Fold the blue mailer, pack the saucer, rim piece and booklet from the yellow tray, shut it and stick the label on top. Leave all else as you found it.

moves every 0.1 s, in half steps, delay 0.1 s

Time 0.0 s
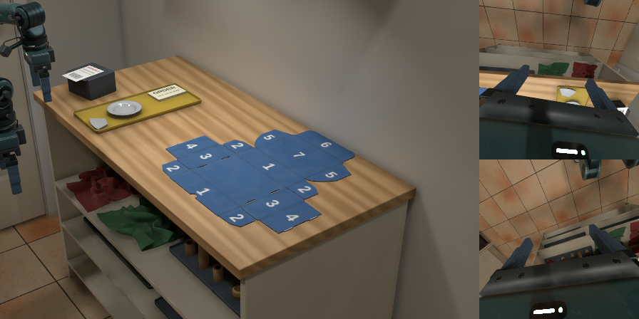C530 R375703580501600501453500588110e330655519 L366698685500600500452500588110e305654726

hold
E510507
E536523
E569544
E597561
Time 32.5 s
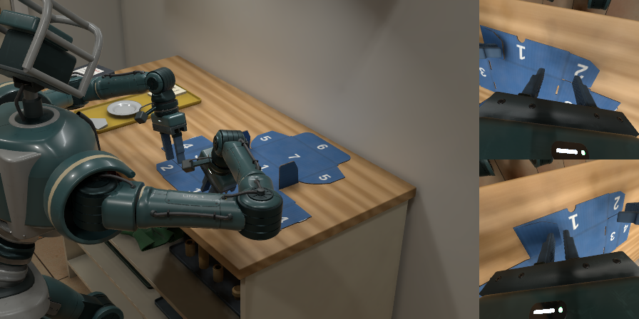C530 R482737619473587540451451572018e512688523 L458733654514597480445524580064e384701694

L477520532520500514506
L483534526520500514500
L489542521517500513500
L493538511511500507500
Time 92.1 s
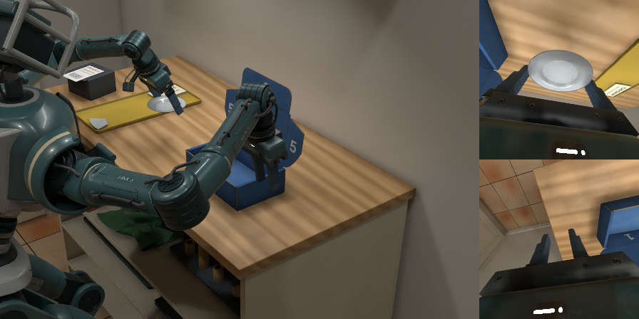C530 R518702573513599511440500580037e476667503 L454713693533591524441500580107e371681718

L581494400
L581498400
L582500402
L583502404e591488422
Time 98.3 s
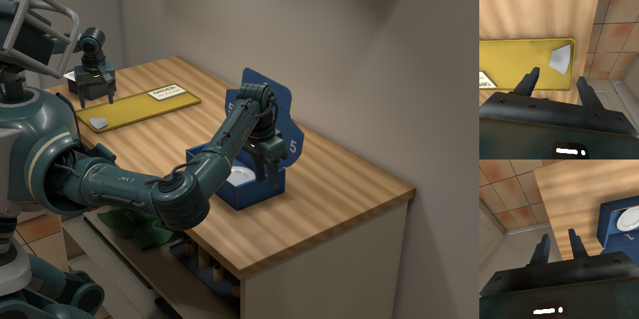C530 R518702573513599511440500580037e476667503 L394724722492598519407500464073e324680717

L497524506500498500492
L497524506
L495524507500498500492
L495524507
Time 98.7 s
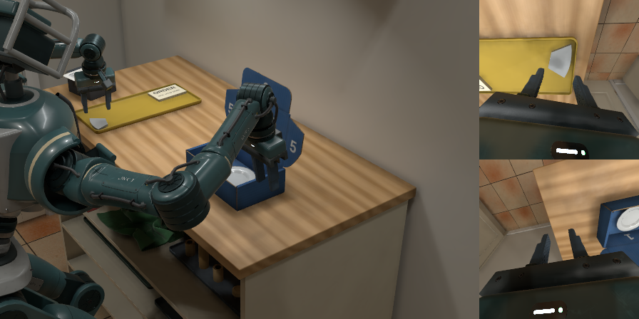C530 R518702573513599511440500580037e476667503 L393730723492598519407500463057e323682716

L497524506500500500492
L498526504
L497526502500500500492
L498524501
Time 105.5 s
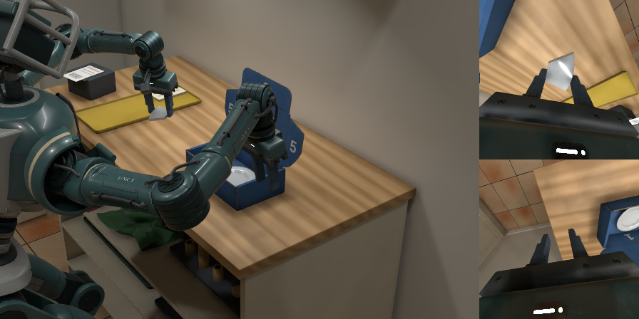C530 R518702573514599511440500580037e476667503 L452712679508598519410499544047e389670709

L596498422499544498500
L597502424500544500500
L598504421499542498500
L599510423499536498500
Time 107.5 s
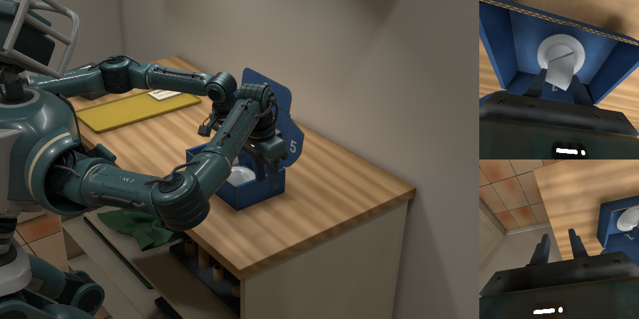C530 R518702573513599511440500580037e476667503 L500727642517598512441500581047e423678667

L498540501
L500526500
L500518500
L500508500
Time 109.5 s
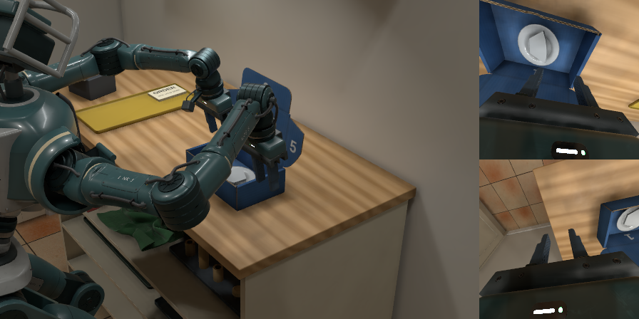C530 R518702573513599511440499580037e476667503 L488713656517598512441500581060e415671682

L436488613502498499500e424500588
L437496615505496497507e417502580
L439502615504496495500
L443504618504496495511
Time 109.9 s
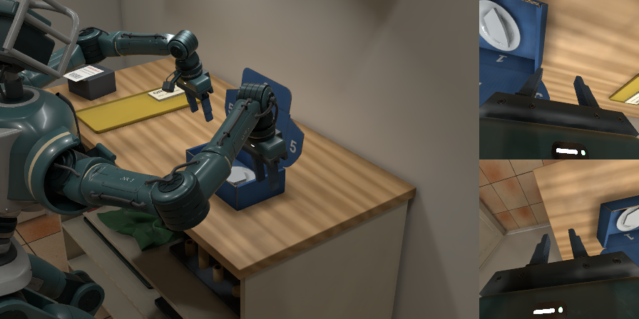C530 R518702573513599511440499580037e476667503 L474711679519597514440500580066e399670701

L447506620504496495500
L449508619504496495505
L450510618504496495500e424512537
L452510622504496495505e429508529
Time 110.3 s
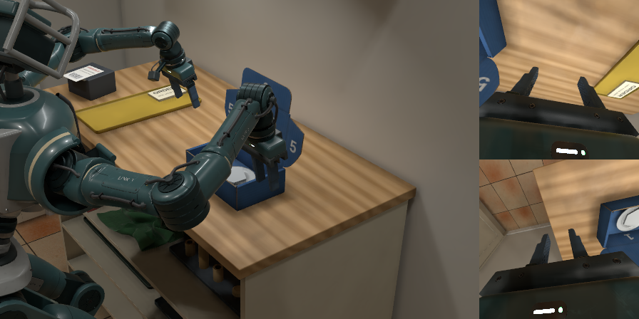C530 R518702573513599511440499580037e476667503 L463712705523596517438500578078e382673713

L455512623505496497500e432510523
L457514622504496495505e441512518
L459514621506496494500
L461512624506496494505
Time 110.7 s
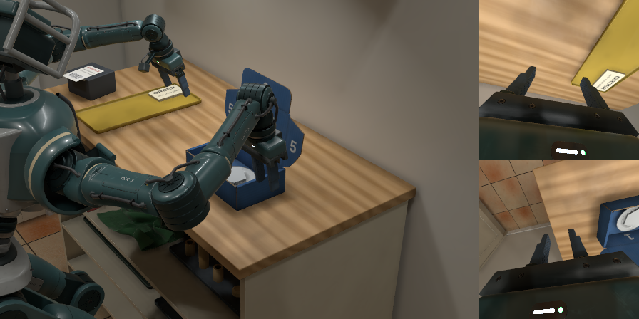C530 R518702573513599511440499580037e476667503 L454715730525594521436500577088e368676718

L463512625506496494500
L465516624504496495504
L467518620504496495500
L471516611504496495500e500504500
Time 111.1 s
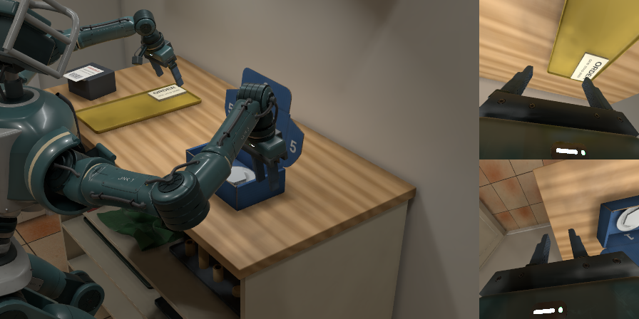C530 R518702573513599511440500580037e476667503 L446718756528593525434500575097e360679720

L477516596504498495500
L484516576
L491522556
L495518535
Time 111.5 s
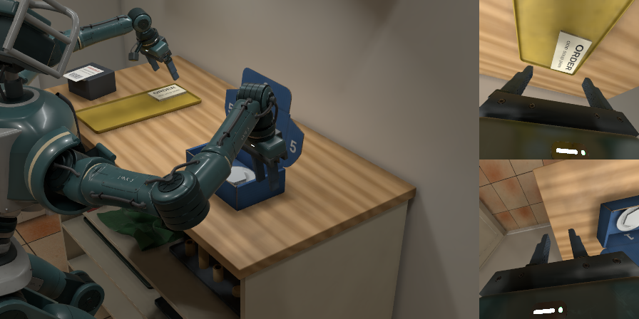C530 R518702573514598511440500580037e476667503 L441722777530592527433500574097e363681720

L499510514
hold
hold
hold
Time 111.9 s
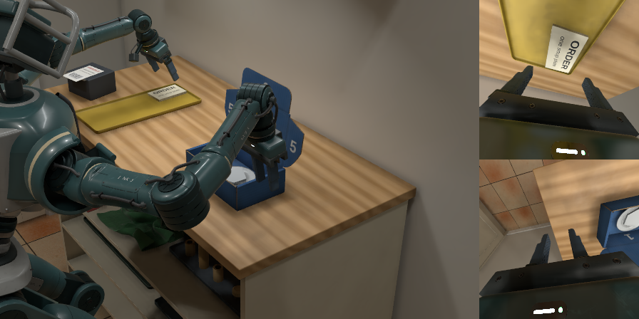C530 R518702573513599511440500580037e476667503 L441724779530591527433500574097e364682719

L501508502500500500494
L502516503
L502520503500502500494
L502520503500504500494
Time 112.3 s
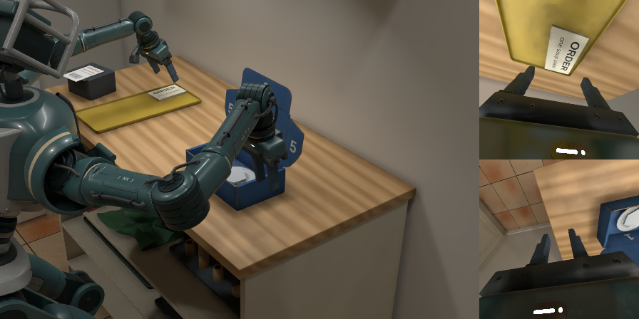C530 R518702573513599511440500580037e476667503 L441726779530591527433500574087e365682719

L504520502500504500494
L504520502500504500494
L502520503500504500494
L502520503500502500494
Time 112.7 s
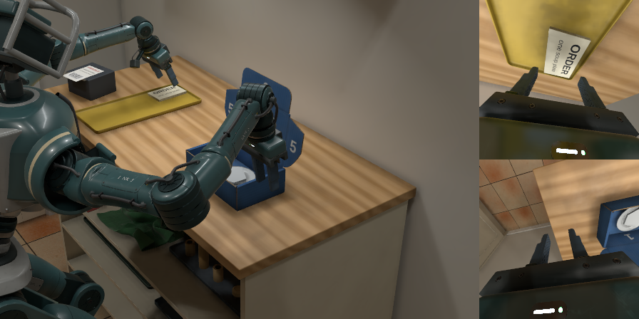C530 R518702573513599511440500580037e476667503 L442730780531591526435500576075e366684719

L502520503500502500494
L502518503500502500494
L501522502500502500494
L503524501500502500494
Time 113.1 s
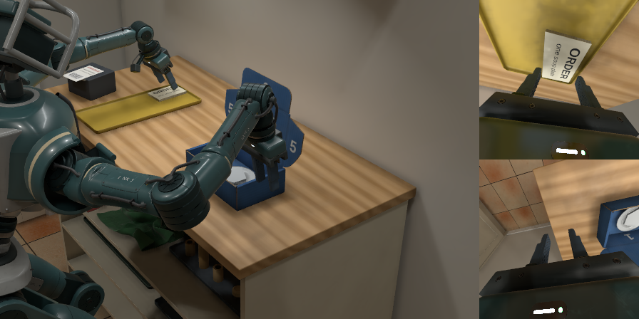C530 R518702573513599511440500580037e476667503 L442734780531591525437500577063e367686719

L502524499500502500494
L500518500500500500494
L500512500500500500494
L500506500500500500494
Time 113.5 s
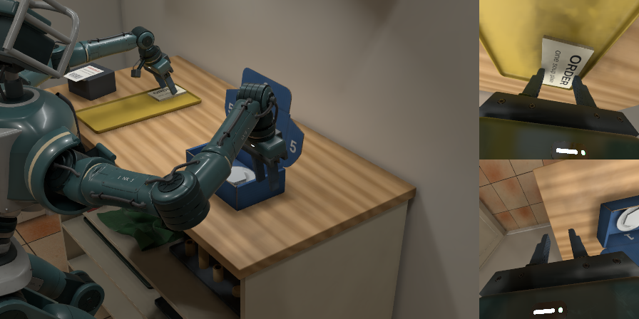C530 R518702573514598511440500580037e476667503 L442738780532591526437500578051e367688719

L500506500500500500494
L500506500500500500494
L502506499500500500494
L502506499498500501494
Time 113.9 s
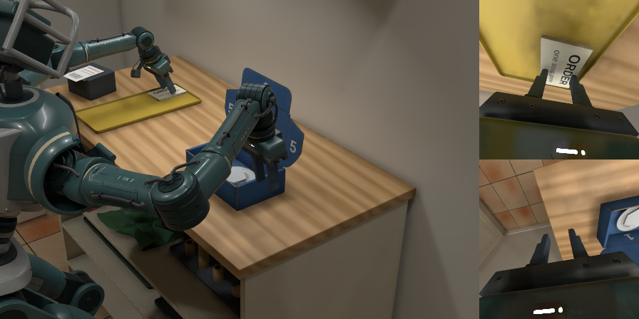C530 R518702573514598511440500580037e476667503 L442738781532591526437500578040e367688719

L500506500498500501494
L500506500500500500495
hold
hold
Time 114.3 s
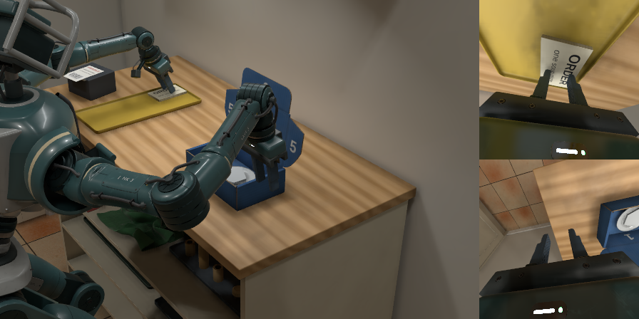C530 R518702573514599511440500580037e476667503 L442738781532591526437500578033e367688719

L503506489
L504506479
L506506474
L503506473e487494505
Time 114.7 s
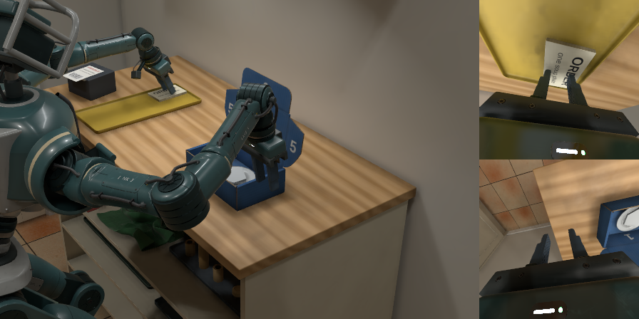C530 R518702573513599511440500580037e476667503 L443738778532591526437500578032e365688719

L505506472
L504504475
L503496485
L500486493498500501512
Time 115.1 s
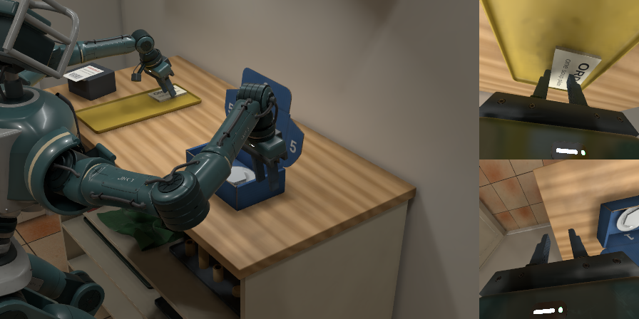C530 R518702573513599511440500580037e476667503 L444738773532591526437500578033e362687720

L499480498
L498484501500500500522
L497488502
L496490500500500500516
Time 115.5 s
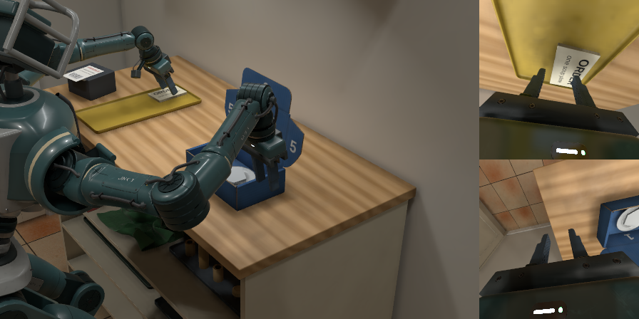C530 R518702573513599511440500580037e476667503 L443735773532591526437500578057e362686720

L497488499
L497488499500500500515
L497488499
L496488500500500500515
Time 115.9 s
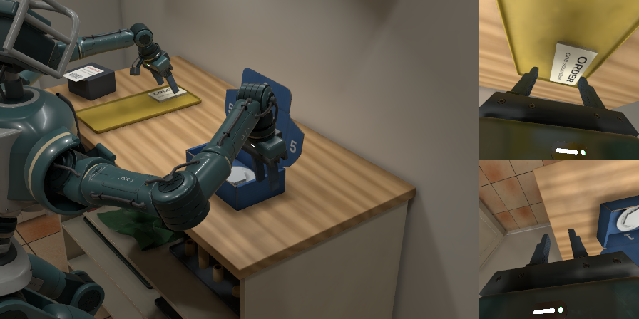C530 R518702573513599511440500580037e476667503 L443732773532591526437500578080e361685720

L496488500
L497490499
hold
L500498500
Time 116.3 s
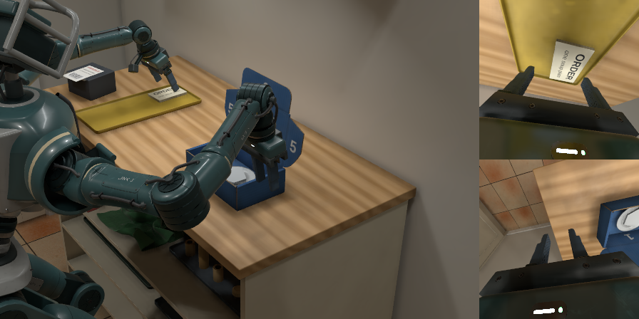C530 R518702573513599511440500580037e476667503 L442730773532591526437500578092e360685720

hold
hold
L500512512500500500494
L501524522
L502532524500498500493
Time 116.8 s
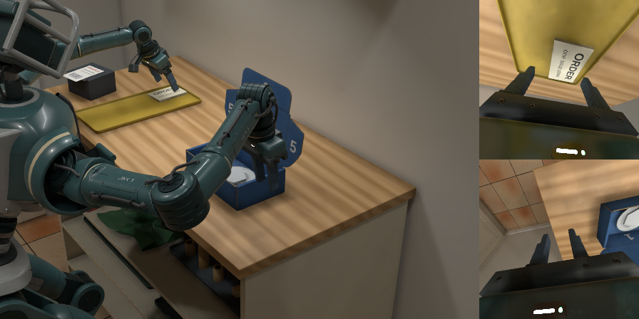C530 R518702573513599511440500580037e476667503 L442733775532591526437500578086e362686720

L501530518
L501528509500500500500
L499526503
L500522500
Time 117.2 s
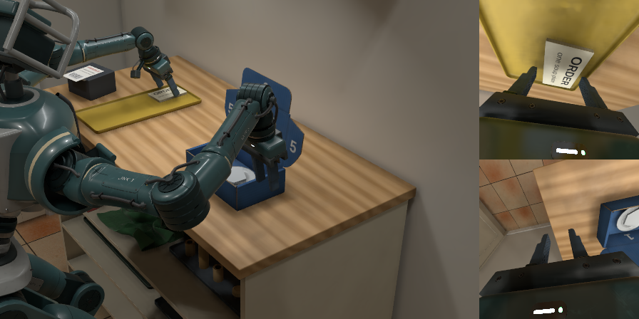C530 R518702573513599511440500580037e476667503 L442738777531591526437500577083e364688719

L500518500
L500510500
L500506500
hold
hold
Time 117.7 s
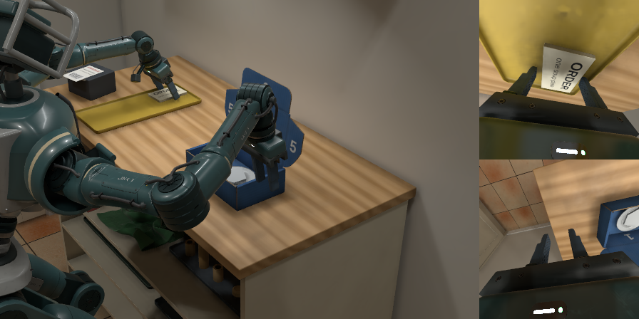C530 R518702573514598511440500580037e476667503 L442740777532591526437500577083e364689719

L498502504498500501494
L496500505
L498500504500500500494
hold
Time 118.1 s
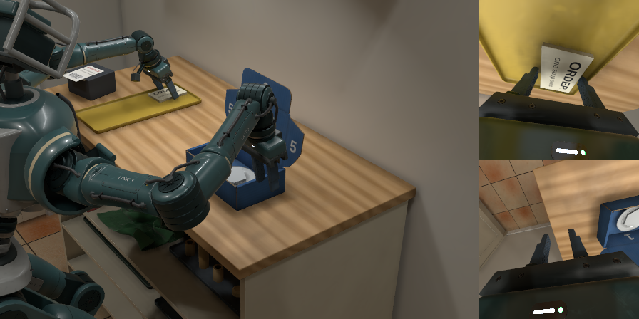C530 R518702573513599511440500580037e476667503 L442740778531592526437500577073e364689719

L500500500500500500494
hold
hold
L500500500500500500494
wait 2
L498456485
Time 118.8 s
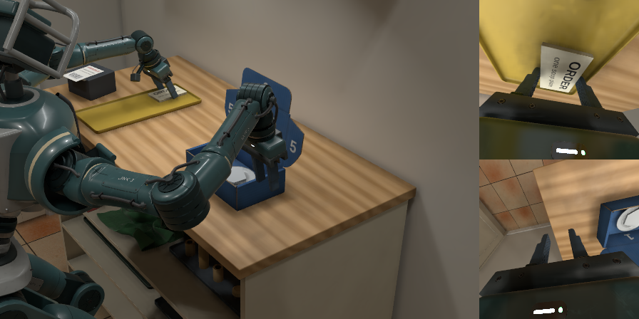C530 R518702573513599511440500580037e476667503 L442740778531591526436500577069e364689719

L499416466e472460507
L500404440
L500424415
L503444397498502501500
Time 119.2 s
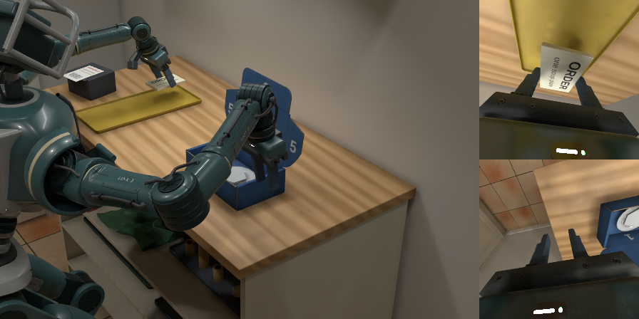C530 R518702573513599511440500580037e476667503 L442724766531591526436500577069e357682720

L507456388
L510468381
L512476380500502500500e493486500
L516484380e506484499
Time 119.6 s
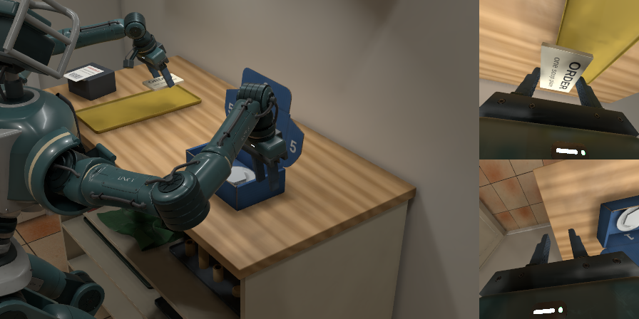C530 R518702573513599511440500580037e476667503 L443716745531591526437500578069e353680721

L523486379
L527490378497502499500
L529492382497504499500
L532494383
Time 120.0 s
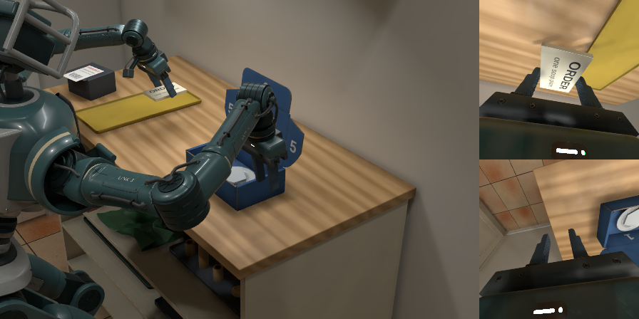C530 R518702573513599511440500580037e476667503 L447714720532591525438500579069e356677720

L536494382500502500500e568482486
L542496384e579482480
L545496386500502500500e584480473
L550498391
